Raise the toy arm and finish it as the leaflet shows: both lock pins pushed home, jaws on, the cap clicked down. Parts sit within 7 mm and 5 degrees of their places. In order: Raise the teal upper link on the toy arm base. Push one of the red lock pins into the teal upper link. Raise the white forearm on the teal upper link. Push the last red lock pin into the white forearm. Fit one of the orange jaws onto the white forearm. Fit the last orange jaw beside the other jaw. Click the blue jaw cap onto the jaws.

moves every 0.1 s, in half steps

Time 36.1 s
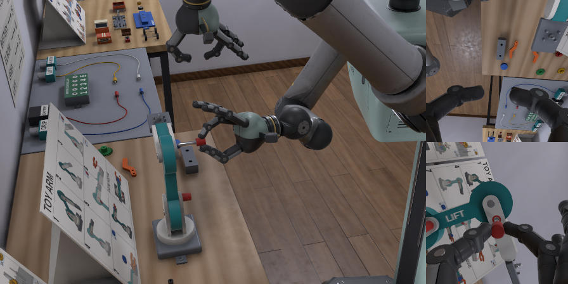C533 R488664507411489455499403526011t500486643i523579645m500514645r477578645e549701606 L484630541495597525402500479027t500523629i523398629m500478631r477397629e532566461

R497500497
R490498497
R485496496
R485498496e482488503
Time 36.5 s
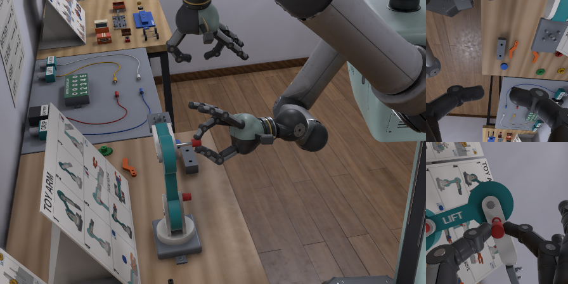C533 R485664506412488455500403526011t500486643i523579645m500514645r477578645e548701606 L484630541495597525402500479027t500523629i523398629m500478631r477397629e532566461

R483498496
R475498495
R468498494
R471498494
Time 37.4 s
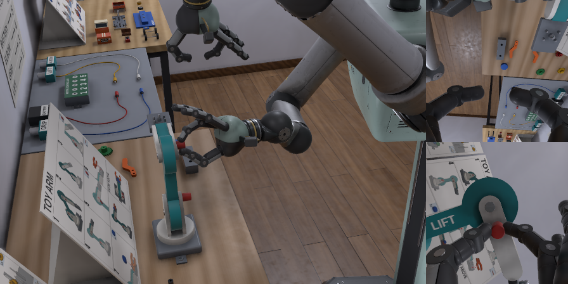C533 R477664505412488455500403526010t500486643i523579645m500514645r477578645e542697607 L485630541494597525402500479027t500523629i523398629m500478631r477397629e532566461

Rt500521490m500466480
Rt500512497i500503498m500476489r500504498
Rt500489507i500511493m500501503r500511494
Rt500459508i500514492m500538507r500517491
Rt500444501i500517489m500556502r500519488
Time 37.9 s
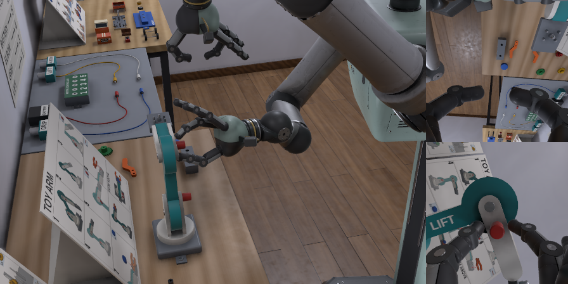C533 R477663505411488455500403526029t500474650i523588640m500521650r477588640e542697606 L484630541495597525402500479027t500523629i523398629m500478631r477397629e532566461

Ri500514490m500551498r500514490
R504498501t500469493m500530494r500507494
Rr500504497
Rt500493497i500502498
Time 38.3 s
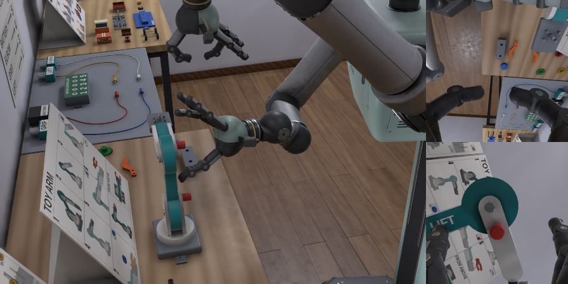C533 R477663505412488455500403526126t500427646i523602630m500573647r477602630e542697606 L484630541495597525402500479027t500523629i523398629m500478631r477397629e532566461

Rt500498498m500500499
Rt500503499m500496500 L500504503498494499500
Rt500507499m500492499 L499514507497488497500
Rt500509500m500490500 L497528513498478496500
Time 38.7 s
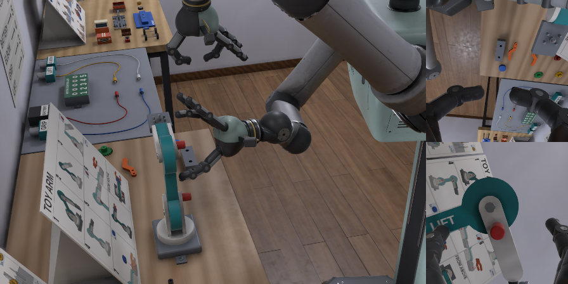C533 R477664505412488455500403525121t500430645i523601631m500568647r477601631e542697606 L484631541494597524403501475027t500523629i523398629m500478631r477397629e531566462

Rt500510500m500490500 L495540519498466493500
Rt500509500m500490500 L492552522498458490500e478516526
Rt500507500m500489500 L492560525498452490500e480516530
Rt500506500m500489500 L494562526498450490500e471526531
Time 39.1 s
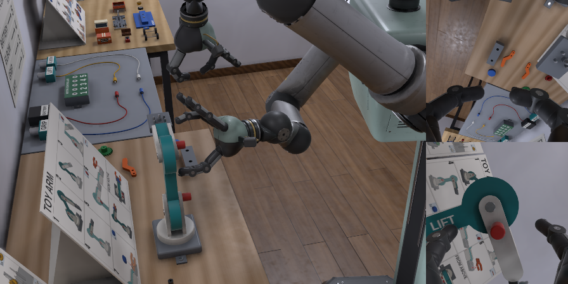C533 R477664505412488455500403526095t500441646i523601631m500554647r477601631e542697606 L482644547494598520418507443027t500523629i523398629m500478631r477397629e527570467

Rt500506500m500489500 L494564526498450490500e466536531
Rt500507500m500489496 L491562526496448492500
Rt500508499m500489491 L491562526496448492500
Rt500508499m500489487 L491562526498450493500
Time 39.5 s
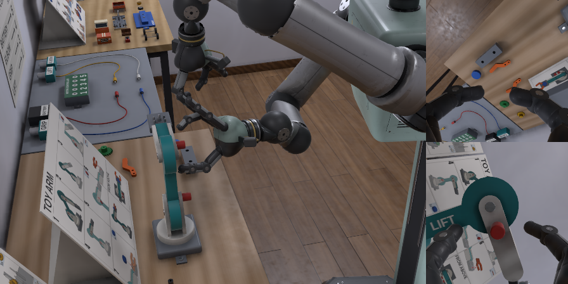C533 R477664505412488455500403526075t500447645i523601631m500540643r477601631e542697606 L480657551495599516443510419027t500523629i523398629m500478631r477397629e520578475

Rt500509497m500490488 L489564525499450492500
Rt500509494m500490492 L486564522499450492500
Rt500509491m500490496 L481566523499448492500
R509498502t500509488m500491499 L478568523499448492500
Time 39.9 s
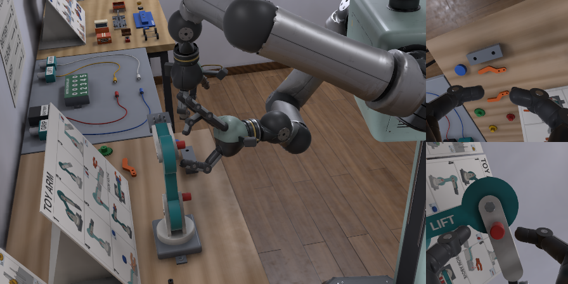C533 R477664505411488455500403526048t500460638i523601631m500526631r477601631e542697606 L475674557497599513484512402027t500523629i523398629m500478631r477397629e513588483

R515500504500498500500t500509489m500495500 L476568522501448490500
R527506512500498497500t500510492m500497500 L475568521502448491500
R535516524500496497500t500508497e513504534 L472570521502448491500e485556537
R532532545500494497500t500507499e515496573 L471570520502448491500
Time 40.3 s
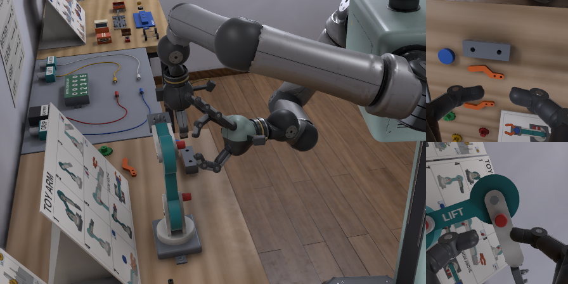C533 R482666509413490453497403525033t500471628i523601631m500522631r477601631e545698610 L469689562500599513524512404027t500523629i523398629m500478631r477397629e509601491

R524546567498490496500t500506501e518484606 L468570520502448491500
R516554584498486496500t500504500i500502498m500498499e522466636 L468572520501448493500
R509554599498484496500t500505499i500500499m500494498r500499500e525442654 L468572520501448493500
R507546610497484497500t500501500i500502498m500500501r500502498e531420656 L472562518500454494500
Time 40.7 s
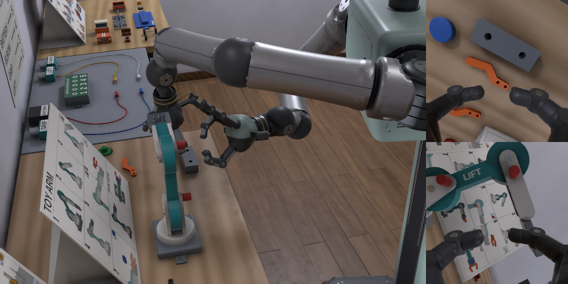C533 R485677525417492445492404526027t500476629i523600632m500520630r477600631e550691638 L462704566501599513557510418027t500523629i523398629m500478631r477397629e508614501

R506534614497482500500t500501499m500498499r500502498e539404647 L478552513500460497500
R506524617498480499500t500500501m500503501r500503498e546390638 L485536508500470497500
R503514618500478494500r500504496e552380622 L492520504501482498500
R495506618502480488500i500504496r500503497e557374603 L497508500
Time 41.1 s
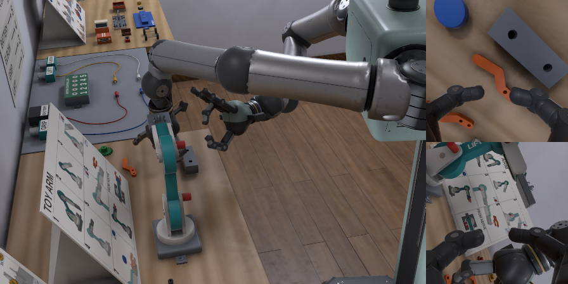C533 R486683554426494433484405526027t500477629i523600632m500521630r477601630e560669667 L458713568501599513575508434027t500523629i523398629m500478631r477397629e510622508

R487502615503482481500
R471500609505482473500
R456500599508484465500
R438498584515486458500
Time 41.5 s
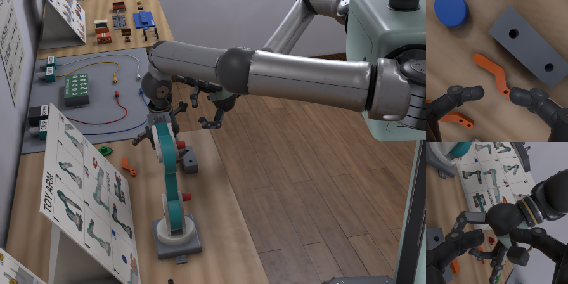C533 R481683575434509425464409520027t500477629i523599632m500521631r477602629e572644681 L458713568501599513574508434027t500523629i523398629m500478631r477397629e509623508

R425498568519488453500
R416496550523488451500
R398504556528492451500
R503498500500500500500t500502500m500509508 L504498498500500500500
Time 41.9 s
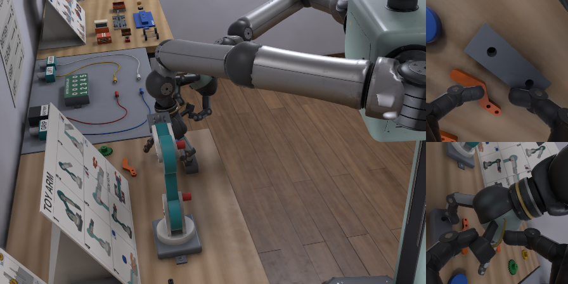C533 R470683584447536423438422506030t500470632i523600631m500517629r477603629e569638681 L467715570511599503574494433026t500522628i523398629m500478631r477397629e515625521

R504484493496496507500t500509497i500502498m500507505 L455480491514486512500
Rt500508497i500504496m500501501 L460500469505494509500
Rt500503498i500504496
Ri500504496
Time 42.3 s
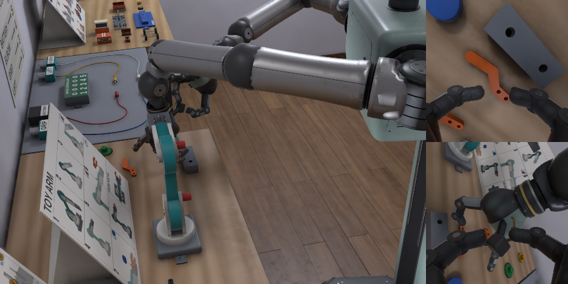C533 R472681581449533420440420505024t500479629i523600632m500521631r477603629e569638681 L459714567507599508578500438027t500523629i523398629m500478631r477397629e513625518

Rt500499500m500500499
R507498501t500498501m500501500 L503504503503504505500
R507496504m500501500 L500514503506508508500
R511492512t500499500 L499522502509510511500
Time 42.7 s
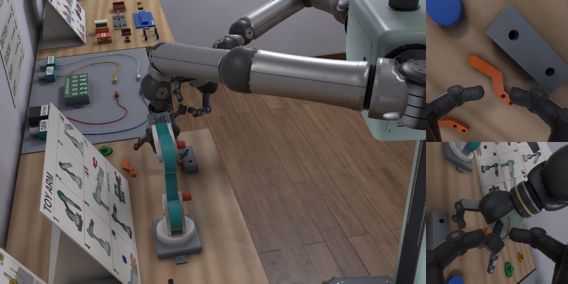C533 R473681582449533420440420505026t500478629i523599632m500521631r477603629e570638682 L459715568504599510576504435027t500523629i523398629m500478631r477397629e511625513

R518488525t500499500 L499528502509510511500
R518486538503500497500 L502526501
R512484544506502490500 L503516500503502503500
R497490544513504482500 L501506498
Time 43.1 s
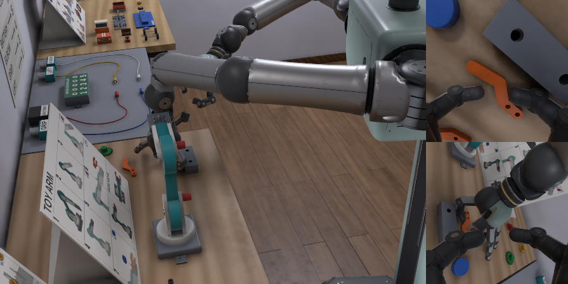C533 R476678591451539422435424503027t500477629i523599632m500521631r477603629e576633684 L458721569499599514573510432027t500523629i523398629m500478631r477397629e509627508

R481498539517504473500
R466502534521504468500
R459504533524506465500
R462504530525508467500
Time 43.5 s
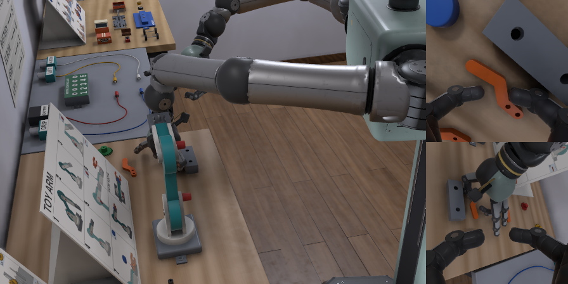C533 R468680599459561431419441496027t500477629i523599632m500521631r477603629e568633682 L458721569499599514573510432027t500523629i523398629m500478631r477397629e509628507

R465502526523508470500
R476502519518506479500
R485502511512504486500
R496500505508502491500
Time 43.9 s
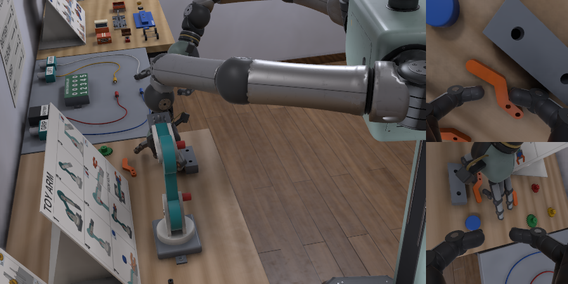C533 R463681604467573440411455494027t500477629i523599632m500521631r477603629e556632677 L458721569499599514573510432027t500523629i523398629m500478631r477397629e509628507

R500498500 Lt500501500
R501498498
hold
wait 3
R502498494 L504498495
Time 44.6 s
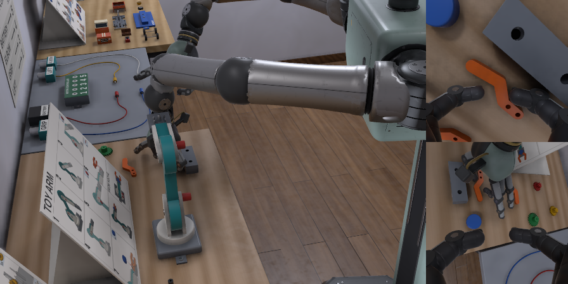C533 R463681604468574441410456494027t500477629i523599632m500521631r477603629e554632676 L458721569499599514573510432027t500523629i523398629m500478631r477397629e509628507

R501498493 L502498494
hold
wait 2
Lt500497500m500503500
Lt500495500m500505500
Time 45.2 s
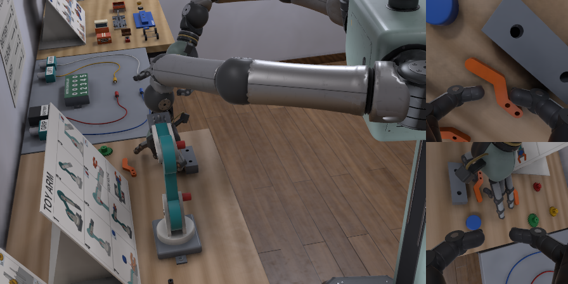C533 R463681603468574441411456494027t500477629i523599632m500521631r477603629e554632676 L458721568499599514573510432027t500523629i523398629m500479631r477397629e509628507

Lm500505500
Lt500496500m500505500
Lt500497500m500505500
Lt500497500m500505500
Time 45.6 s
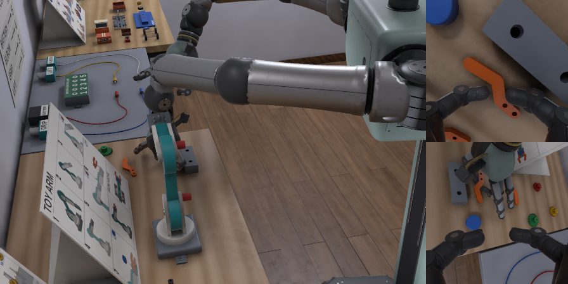C533 R463681603468574441411456494027t500477629i523599632m500521631r477603629e554632676 L458721568499599514573510432017t500519629i523398629m500484631r477397629e509628507

Lt500497500m500505500
Lt500496500m500505500
Lt500499499m500504498r500501501
Lt500492495i500504504m500514491r500504503
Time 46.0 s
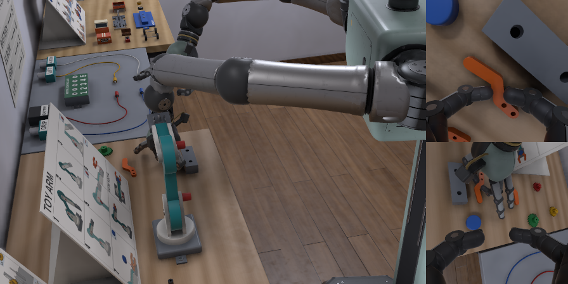C533 R463681603468574441411456494027t500477629i523599632m500521631r477603629e554632676 L458721568499599514573511432011t500516630i523398629m500488631r477397629e509628507

Lt500486490i500506505m500522483r500506505
Lt500484489i500506505m500524482r500506505
Lt500482489i500506505m500525482r500506505
Li500506505r500506505
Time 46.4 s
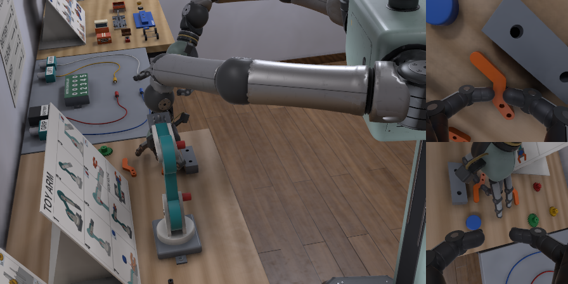C533 R463681603468574441411456494027t500477629i523599632m500521631r477603629e554632676 L458721568499599514573510432008t500516629i523404635m500490630r477404634e509628507

L504500498t500482488i500507505r500507505
Lm500526481r500507504
Lr500507504
Li500504502r500507504
